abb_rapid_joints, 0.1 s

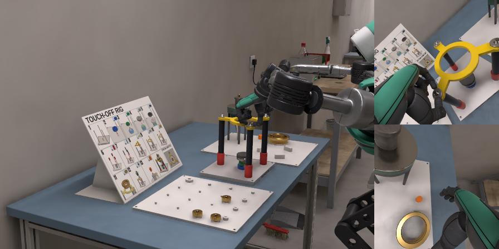R joints 111 66 -102 77 -98 78 -134, 562 -453 123, -27 18 -95, 78 -53 -33, 96, tips 15 -25 116, 21 119 116, 4 120 117, -12 120 114, -28 115 94. L joints 121 52 -100 124 73 -70 69, 474 88 191, -2 -6 -100, -99 16 1, 10, tips 18 -29 107, 18 -63 108, 6 -45 63, -10 -42 56, -22 -42 51. Torso joints 224. Base. Camera -87 1592 587, 46 -86 -24, -88 -47 1
T_ROB_R: MoveAbsJ [111.1,65.8,-102.4,77.0,-97.8,77.7,-133.8], vmax, fine, tool0;
T_ROB_R: g_MoveTo 96.0;
T_ROB_R: Set_thumb [15.2,-24.9,115.6];
T_ROB_R: Set_index [21.4,118.9,116.0];
T_ROB_R: Set_middle [3.7,119.5,117.2];
T_ROB_R: Set_ring [-12.4,119.5,113.7];
T_ROB_R: Set_little [-28.0,114.7,94.5];
T_ROB_L: MoveAbsJ [120.5,51.9,-99.6,124.2,73.3,-70.0,68.9], vmax, fine, tool0;
T_ROB_L: g_MoveTo 9.5;
T_ROB_L: Set_thumb [17.8,-29.4,106.6];
T_ROB_L: Set_index [17.9,-63.3,107.9];
T_ROB_L: Set_middle [6.4,-44.6,62.6];
T_ROB_L: Set_ring [-9.9,-42.3,56.2];
T_ROB_L: Set_little [-21.7,-41.5,50.9];
Set_torso [223.6];
Set_base [0.0,0.0,0.0];

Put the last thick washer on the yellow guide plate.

T_ROB_R: MoveAbsJ [111.1,65.7,-102.4,76.8,-97.8,77.7,-133.8], vmax, fine, tool0;
T_ROB_R: Set_thumb [14.8,-25.4,115.3];
T_ROB_R: Set_index [21.3,118.9,116.0];
T_ROB_R: Set_middle [3.8,119.3,117.6];
T_ROB_R: Set_ring [-12.4,119.6,113.6];
T_ROB_R: Set_little [-28.7,115.9,93.5];
T_ROB_L: MoveAbsJ [120.4,51.9,-99.6,124.1,73.2,-70.0,68.9], vmax, fine, tool0;
T_ROB_L: g_MoveTo 10.8;
T_ROB_L: Set_thumb [17.8,-28.4,106.6];
T_ROB_L: Set_index [17.9,-64.3,107.9];
T_ROB_L: Set_ring [-10.0,-42.5,56.2];
T_ROB_L: Set_little [-21.4,-41.5,50.7];
